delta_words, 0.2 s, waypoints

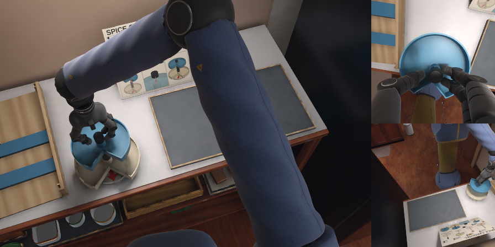R -296 1117 613, 0 100 0, 90 0 43, 37, tips 0 -30 177, 15 29 178, -15 29 179. Base. Camera 1339, 0 86 51, 100 0 0

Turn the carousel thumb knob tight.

R right 1 near 2 ccw 37 close 1t500499500i500499500m500501500 B500500500
